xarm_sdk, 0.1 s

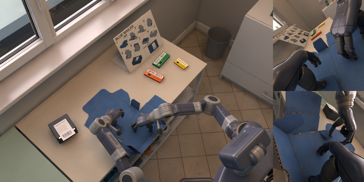R 541 15 17, -1 2 -100, 77 64 1, 71, tips 15 4 124, 23 90 126, 7 88 125, -10 40 66, -21 39 59. L 679 74 42, 6 -22 -97, -24 94 -23, 46, tips 15 -17 124, 24 -78 125, 6 -78 125, -10 -40 66, -21 -39 60. Base. Camera 86 558 1458, 38 -41 -83, -72 -69 1
right.set_servo_cartesian([541.1, 14.9, 16.8, 179.7, -0.9, 129.7])
right.set_gripper_position(625)
right.move_thumb(15.2, 3.7, 124.3)
right.move_index(23.2, 90.1, 125.8)
right.move_middle(6.7, 88.4, 124.6)
right.move_ring(-9.8, 40.4, 65.8)
right.move_little(-21.4, 39.2, 59.4)
left.set_servo_cartesian([679.3, 74.4, 41.5, -166.8, 0.1, -165.5])
left.set_gripper_position(410)
left.move_thumb(15.5, -16.8, 124.0)
left.move_index(23.6, -78.2, 125.1)
left.move_middle(6.2, -78.1, 125.4)
left.move_ring(-9.8, -40.2, 65.6)
left.move_little(-21.2, -39.1, 59.6)
base.move(0.0, 0.0, 0.0)

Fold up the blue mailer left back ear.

right.set_servo_cartesian([539.4, 13.5, 2.3, 181.7, -1.3, 129.7])
right.set_gripper_position(651)
right.move_thumb(15.4, 3.7, 124.0)
right.move_index(23.2, 90.8, 125.4)
right.move_middle(6.8, 95.5, 127.4)
right.move_ring(-9.9, 40.4, 66.2)
right.move_little(-21.1, 39.3, 59.8)
left.set_servo_cartesian([678.7, 96.2, 56.8, -168.8, 0.1, -165.4])
left.set_gripper_position(271)
left.move_thumb(15.5, -26.6, 123.0)
left.move_index(22.9, -71.9, 125.1)
left.move_middle(6.3, -72.5, 124.4)
left.move_ring(-9.8, -40.2, 63.1)
left.move_little(-20.7, -39.1, 57.1)
